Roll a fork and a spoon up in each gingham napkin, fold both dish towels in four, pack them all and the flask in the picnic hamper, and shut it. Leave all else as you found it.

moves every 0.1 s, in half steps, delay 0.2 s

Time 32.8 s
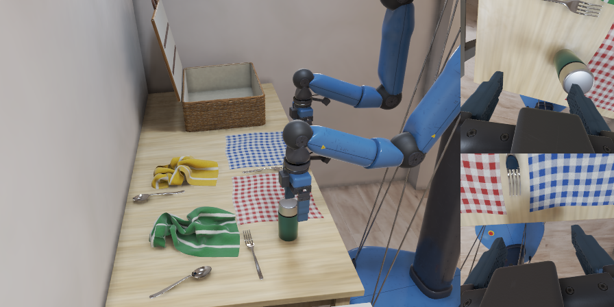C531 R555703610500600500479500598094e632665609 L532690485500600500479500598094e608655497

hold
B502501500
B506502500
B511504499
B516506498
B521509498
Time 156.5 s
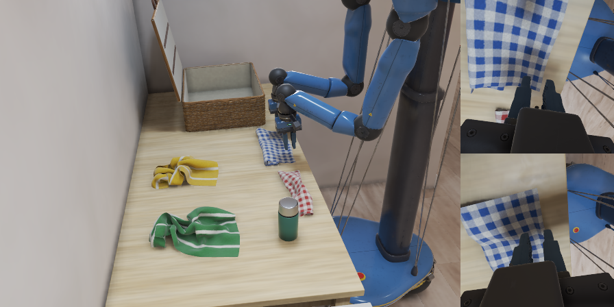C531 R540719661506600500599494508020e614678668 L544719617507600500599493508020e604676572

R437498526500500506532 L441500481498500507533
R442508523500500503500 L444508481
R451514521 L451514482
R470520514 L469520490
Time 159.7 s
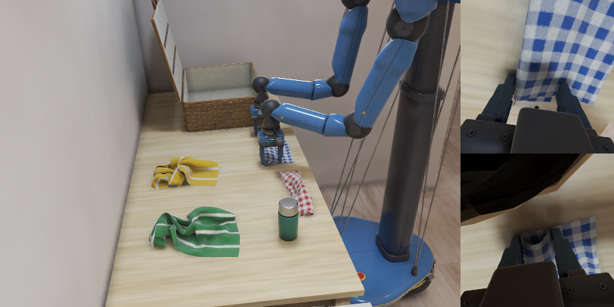C531 R520731670500600500600500508043e600677668 L525731610500600500600500508054e596674573

R501500499500500500492
L500500500500500500492
R500498500500500500492
L501498499500500500492
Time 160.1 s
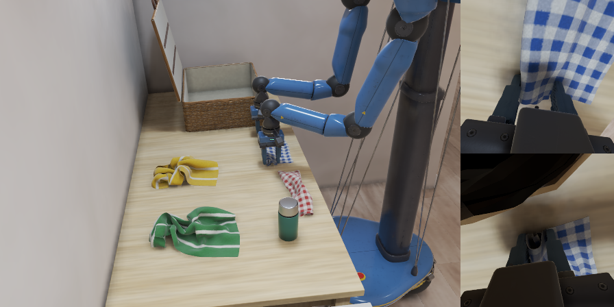C531 R520731670500600500600500508027e600677668 L525731610500600500600500508038e596674573

R500500500500500500492
L501500501500500500492
R501500501500500500496
L500500500500500500492
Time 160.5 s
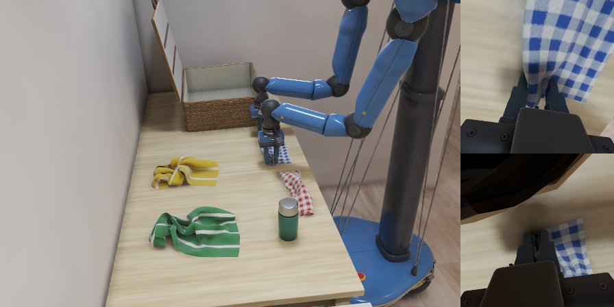C531 R520731670500600500600500508011e600677668 L525731610500600500600500508022e596674573

R500498500500500500497
L500500500500500500495
R500500500
L500500500500500500497
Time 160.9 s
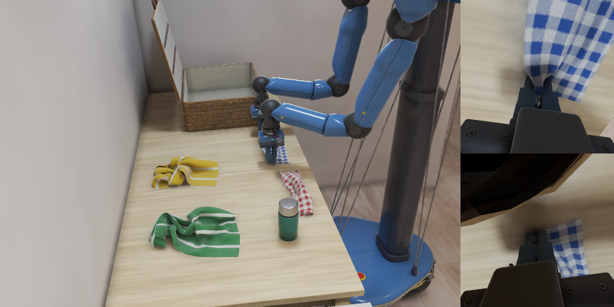C531 R520731670500600500600500508007e600677668 L525731610500600500600500508007e596674573

hold
hold
hold
hold
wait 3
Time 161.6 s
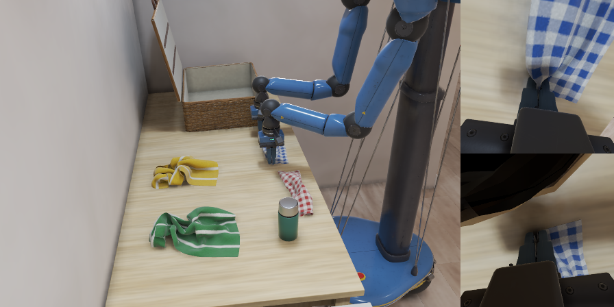C531 R520731670500600500600500508007e600677668 L525731610500600500600500508006e596674573

hold
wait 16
R499488499500500503500 L500488500500500503500
R499474499500500506500 L500474500500500506500
R499462496500500508500 L500462500500498508500
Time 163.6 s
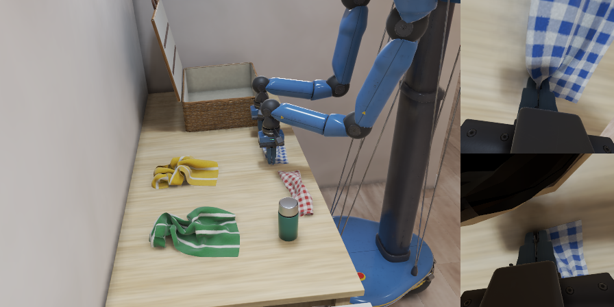C531 R520731670500600500600500508007e600677668 L525731610499600500600501508006e596674573

R497454497498500513500 L497454500500498511500
R496452498498500515500 L496454501499500514500
R494456500499500517500 L494456500498500515500
R492460500499500517500 L492458500496500517500
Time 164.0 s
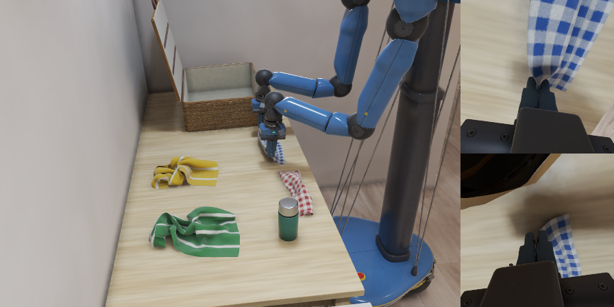C531 R520722669491600499599509508007e603677668 L525722610492600500599508509006e599674572

R493462498499500517500 L492462500498500518500
R493470498499500514500 L494472500499500514500
R494482500498500510500 L496482498500500508500
R499492501 L497490500498500504500
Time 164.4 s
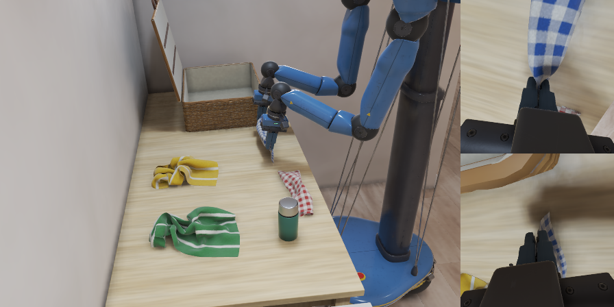C531 R518713669479598499597521508007e607678668 L523713610479598498597521509006e602675572

hold
hold
hold
hold
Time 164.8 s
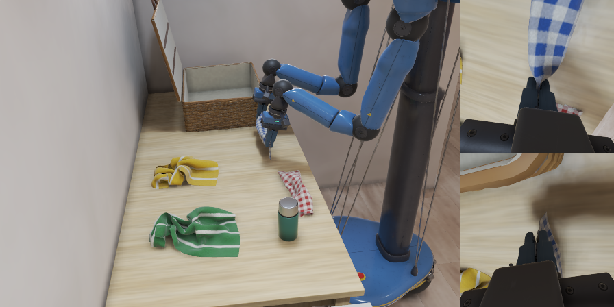C531 R518712669476597498597524508007e608678668 L523712610476597497597524509006e603675571

hold
hold
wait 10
R507502499 L508504500
R516508499 L517508501501502501500
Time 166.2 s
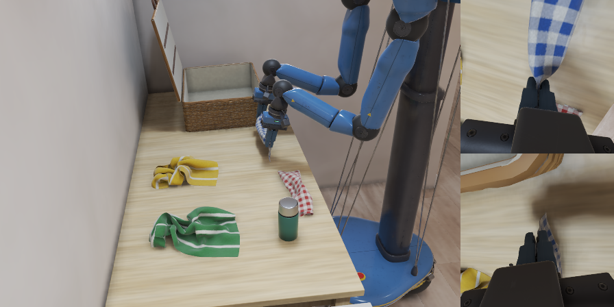C531 R517712669476597498597524508007e608678668 L523712610476597497597524509006e602675571

R524514502500498500500 L523514501
R528518504 L527520503
R530524503500500497500 L530524503500500497500
R528526501 L530526503
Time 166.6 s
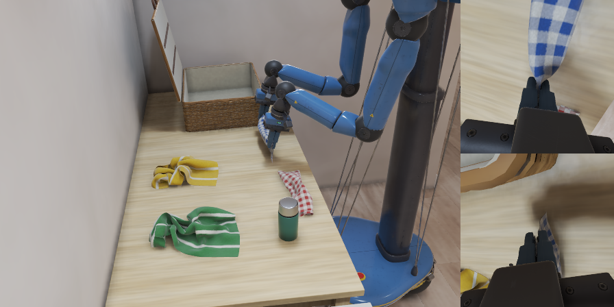C531 R520714669476597498597524509007e612678668 L526714610476597498597524508006e605676570

R527528503500500497500 L527528503502500496500
R527526503502500496500 L524526502500500494500
R525524501502500493500 L525524501500500492500
R525524501500500489500 L527522503502500490500
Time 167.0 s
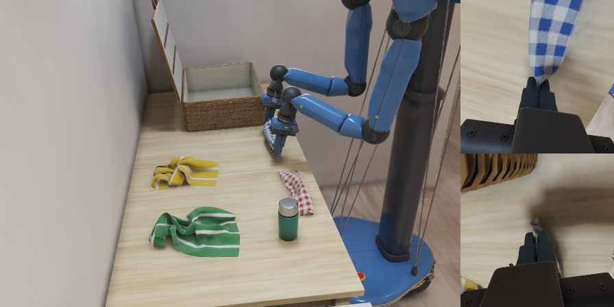C531 R527719670478598498597522509007e618678668 L532719611478597499597522508006e610677568

R524522502501500486500 L524522502500500489500
R522520504502500487500 L523520501501502486500
R518516502502500487500 L518518502502500487500
R514514501501500486500 L513514502502500487500
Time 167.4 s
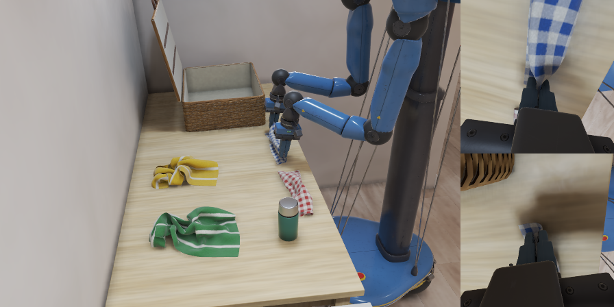C531 R532725670486599499599514509007e620677668 L537725611485599499598515509006e611677567

R510512502500500489500 L511512500502500487500
R508510500502500490500 L508508500500500489500
R506506500500500492500 L506506500500500492500
R503504500499500493500 L503504500500500494500
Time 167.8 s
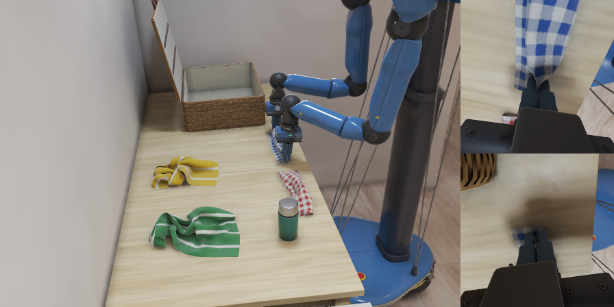C531 R536728671495600500599505509007e618678668 L541728612495600500600505508006e610677567

hold
hold
hold
hold
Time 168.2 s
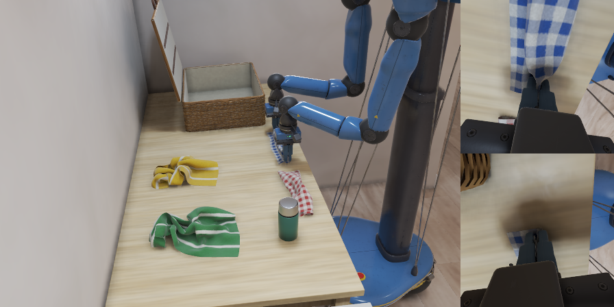C531 R536729671500600500600500509007e616678668 L541729612499600500600501508006e609677568

L500500500
hold
hold
hold
hold
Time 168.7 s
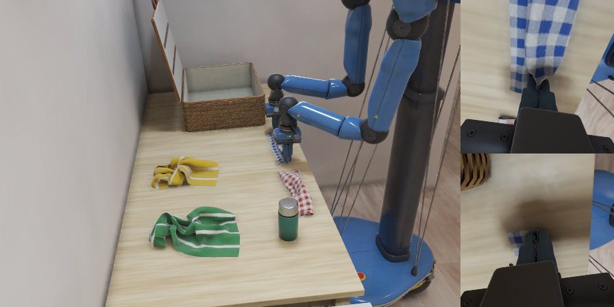C531 R536729671500600500600500509007e616678668 L541729612499600500600501509006e609677568

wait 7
R500500500500500500529 L500500500500500500530
hold
hold
hold
hold
hold
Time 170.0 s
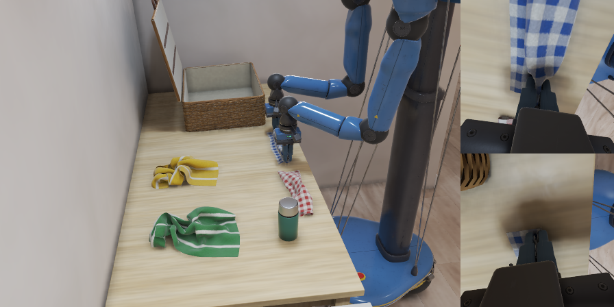C531 R536729671500600500600500509012e616678668 L541730612499600500600501509022e609677568

hold
hold
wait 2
R500490500 L500490500
R500472500 L500472500
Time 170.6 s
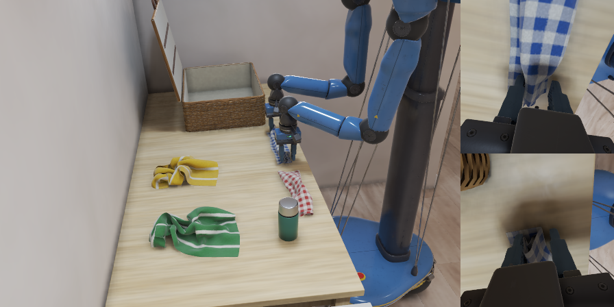C531 R536729671500600500600500509036e616678668 L541730612499600500600501509036e609677568

R500456500 L499456501500498497500
R496444498501496499500 L496444501500496497500
R486442494501490499500 L485440495500490500500
R468446486500482500500 L469446487500482500500
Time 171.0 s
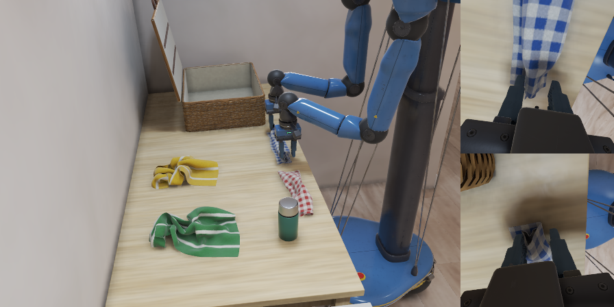C531 R536724671500600500600500509036e615678668 L541724612500600500600500509036e608677569

R460458480500478500500 L458458484499478499500
R461472481500482500500 L461472484499482499500
R472486488500490500500 L474484489500490500500
R489494494500496500500 L487494495500496500500
